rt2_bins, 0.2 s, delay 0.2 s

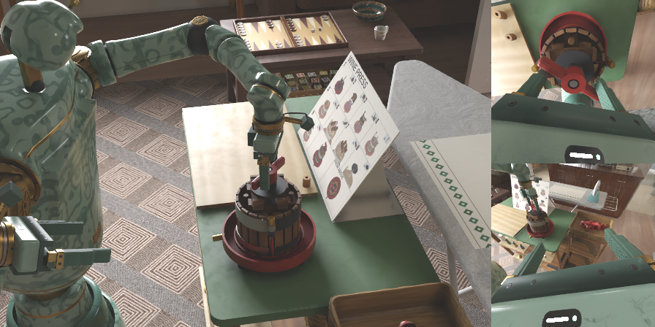R 298 -379 451, 77 51 -38, 61 -75 26, 110. L 545 110 226, 0 0 -100, -13 -99 0, 87. Base. Camera 636 -1128 1172, -9 80 -60, 100 10 -3

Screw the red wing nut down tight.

0 128 128 128 128 128 128 0 128 128 127 128 129 128 254 128 128 128
